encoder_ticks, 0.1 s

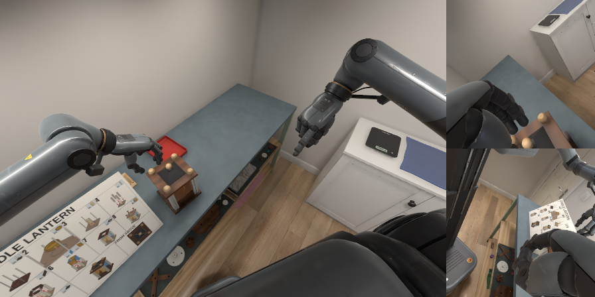R joints -15 83 25 114 125 -97 -76, 374 -394 407, -3 -2 -100, -17 99 -1, 0, tips 35 77 94, 30 110 121, 6 40 65, -13 37 60. L joints 41 61 -44 125 76 -60 -3, 503 72 351, 0 -3 -100, -40 92 -3, 36, tips 17 -21 123, 26 -73 125, 6 -73 125, -13 -40 67. Torso joints 898. Base. Camera 123 -28 800, 61 -23 -76, -35 -94 0
1881,2990,2332,3340,3468,941,1183,0,35,77,94,30,110,121,6,40,65,-13,37,60,2514,2744,1549,3465,2917,1368,2011,36,17,-21,123,26,-73,125,6,-73,125,-13,-40,67,898,0,0,2048

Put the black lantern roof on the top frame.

done
